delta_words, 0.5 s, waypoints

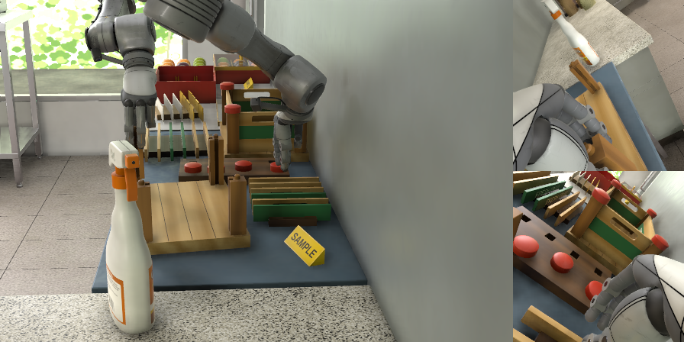R 63 462 1393, -1 100 7, -7 -7 100, 13, tips 16 36 134, 26 65 135, 7 65 135, -11 44 71. L -246 405 1358, 0 100 -2, -22 1 98, 23, tips 15 -31 134, 27 -69 136, 6 -70 135, -11 -46 61. Base. Camera 1336, 0 33 94, 100 -1 0

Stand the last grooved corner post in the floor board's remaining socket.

Rt500500500i500500500m500499500r500500500 L left 1 down 4 tipnear 1 close 15t503462483i496522492m499519491r500501500 B500500500
